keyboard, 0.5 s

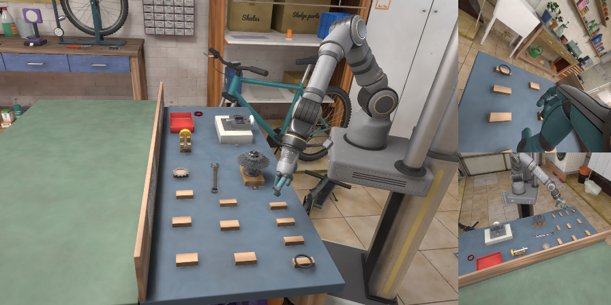R 169 480 669, -2 100 2, -55 1 -84, 29, tips 13 11 91, 13 68 92, 5 37 63. Base. Camera 1377, 3 48 87, 100 -6 0

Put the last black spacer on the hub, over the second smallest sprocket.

> d22 f33 s100 q4 l1
